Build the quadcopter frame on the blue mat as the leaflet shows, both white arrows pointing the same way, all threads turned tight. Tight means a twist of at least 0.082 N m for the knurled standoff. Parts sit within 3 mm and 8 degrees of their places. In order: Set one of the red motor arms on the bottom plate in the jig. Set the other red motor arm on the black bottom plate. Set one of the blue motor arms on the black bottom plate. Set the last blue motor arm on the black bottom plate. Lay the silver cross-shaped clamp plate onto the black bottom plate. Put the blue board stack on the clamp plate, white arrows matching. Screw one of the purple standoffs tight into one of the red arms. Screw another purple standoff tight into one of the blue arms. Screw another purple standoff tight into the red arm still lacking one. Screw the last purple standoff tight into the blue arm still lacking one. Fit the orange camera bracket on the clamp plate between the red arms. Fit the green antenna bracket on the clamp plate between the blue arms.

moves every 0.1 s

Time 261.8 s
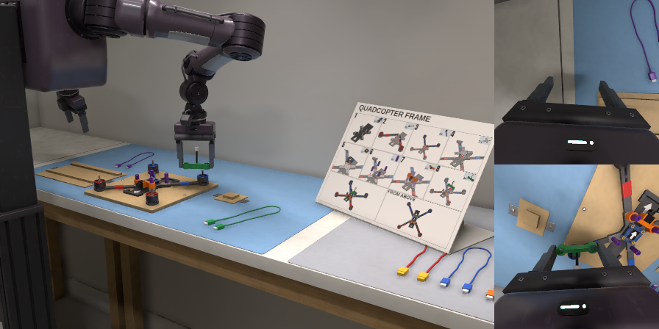C515 R462604625500600500401500514078e501510568 L351592719502592539573525437090e282500669

R444499515500530500500e487503549
R449499513500527500500e484504545
R460501509501521501500e484500537
R473502506501515501500
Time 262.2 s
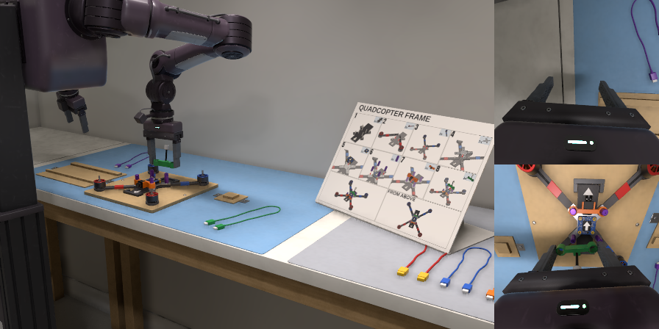C515 R440604631501600500414500550078e494510587 L350593719502592538573525437090e282500669

R486504502500509501500
R495506499
R500505499
R500503499
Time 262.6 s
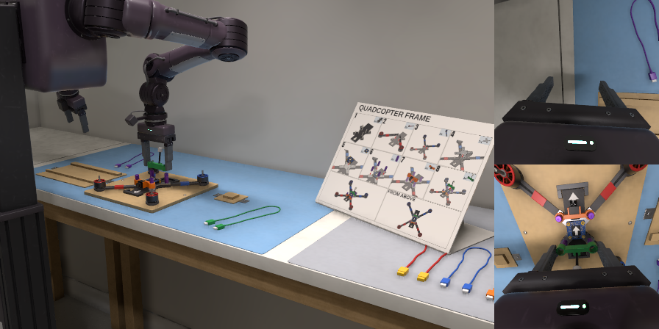C515 R436606631500600500418500557078e492512590 L351592719502592539573525437090e282500669

hold
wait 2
L500499498
hold
hold
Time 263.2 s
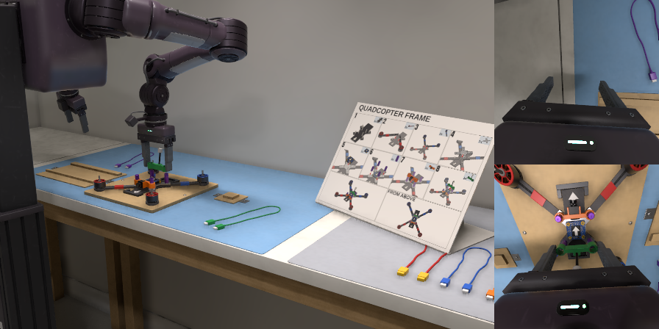C515 R436607631500600500418500557078e492513590 L351592719502592539573525437090e282501669

hold
R501500499
hold
R501499498
hold
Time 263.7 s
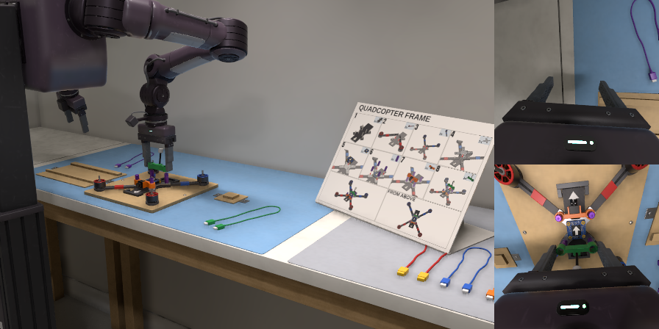C515 R437607631500600500418500557078e492513590 L351593719502592539573525437090e282500669

hold
R500502501500500499500
R500504503
R500505502
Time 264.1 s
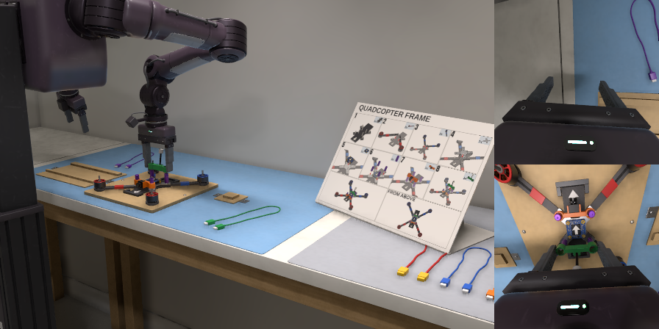C515 R437608632501600500418501557078e491513591 L351592719502592539573525437090e282500669

R500505500
R501507498
R500509498
R500510498
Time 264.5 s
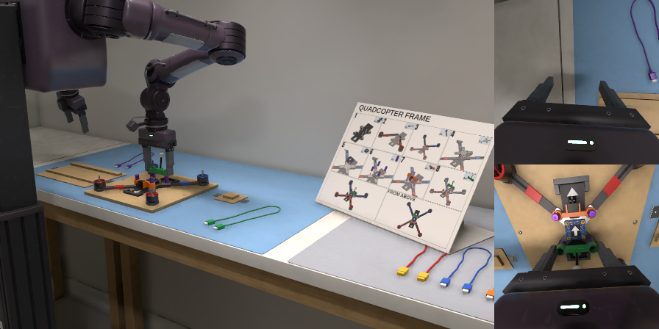C515 R437611633501600500418501557078e491515591 L351592719502592539573525437090e282500669

R500511499
R500511499
R500510499
hold
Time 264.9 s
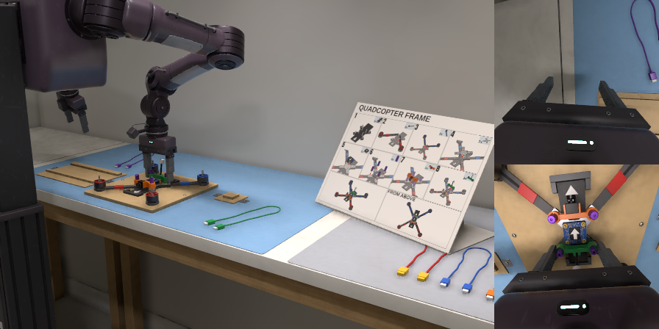C515 R437616633501600500418501557078e490518591 L351592719502592539573525437090e282500669

R500501498
hold
hold
R500500498500500500512
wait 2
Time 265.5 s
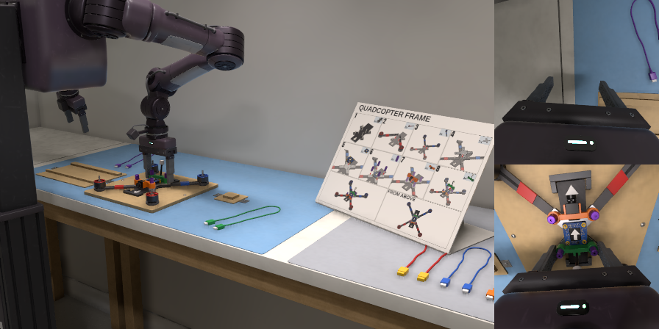C515 R437616633501600500418501557086e490518591 L351593719502592539573525437090e282500669

hold
hold
hold
R500494499
R500485499e502490502
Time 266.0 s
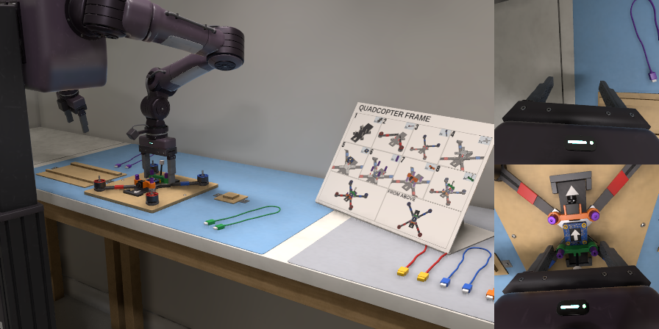C515 R437616633501600500418501557090e490517591 L351592719502592539573525437090e282501669

R501474499e504485501
R503464498501500499500e507485496
R511463495502500498500e510491486
R522470492503500497500e514487479
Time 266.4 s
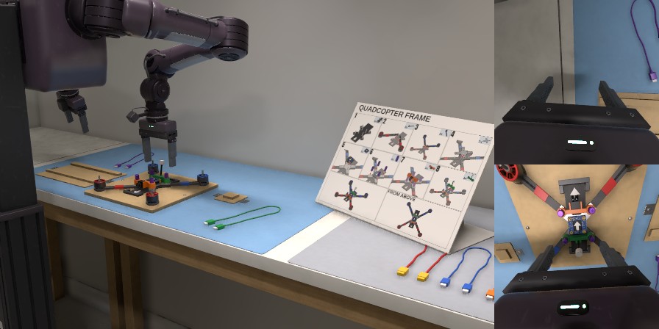C515 R439602632502600502418501557090e493512588 L350593719502592538573525437090e282500669

R536478487505500495500e517471474
R551483484508500492500e518462464
R560486481510500491500e518470448
R563487480510500490500e514486432 Le501501501
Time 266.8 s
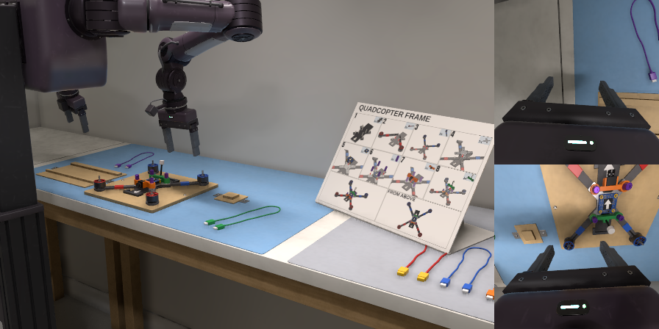C515 R460594627512598513418503557090e502498571 L351593719502592539573525437090e282502669

R561487480510500490500
R557488482509500491500
R545492485507501493500
R530493490505500495500
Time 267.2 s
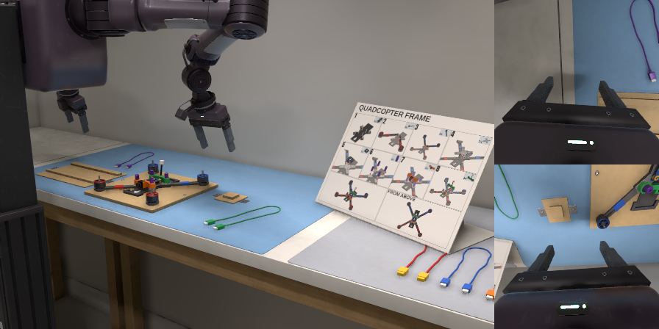C515 R484589620524593526419505558090e503497542 L351592718502592539573525437090e282501669

R516496494503500497500
R506498498
hold
hold
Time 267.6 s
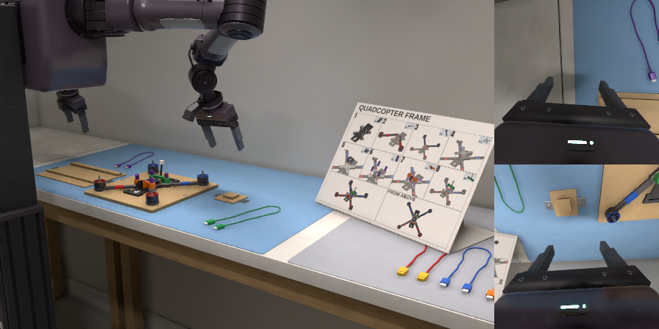C515 R489588619527592529419505558090e502497536 L351592719502592539573525437090e282501669

hold
hold
hold
hold
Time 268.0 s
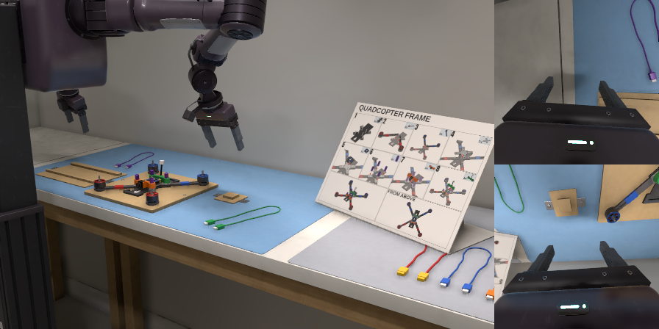C515 R489588619527592529419505558090e502497536 L351592719502592539573525437090e282501669

hold
hold
hold
hold
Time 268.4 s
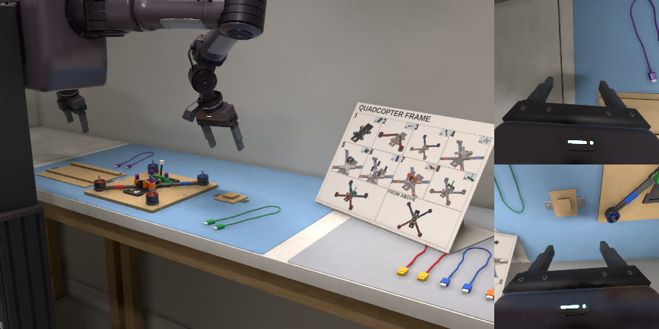C515 R489588619527592529419505558090e502497536 L351592719502592539573525437090e282501669

done
